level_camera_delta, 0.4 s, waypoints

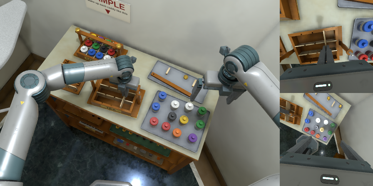R 295 766 343, 0 100 0, 100 0 -7, 128. L -39 1014 476, 0 100 0, 96 0 -29, 3. Base. Camera 1087, 3 90 43, 100 -3 0

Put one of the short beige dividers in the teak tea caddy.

R500500500 L500512500500500500497 B500500500
